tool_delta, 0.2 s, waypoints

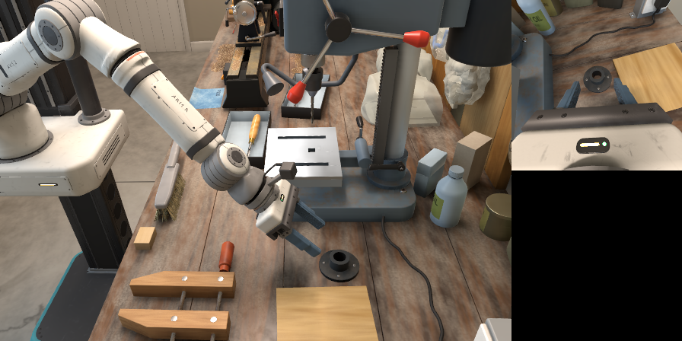R 75 607 596, 72 68 -16, -22 1 -98, 64. Camera 1537, -4 59 80, 100 7 0

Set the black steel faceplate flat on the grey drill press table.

R498500530499500500500
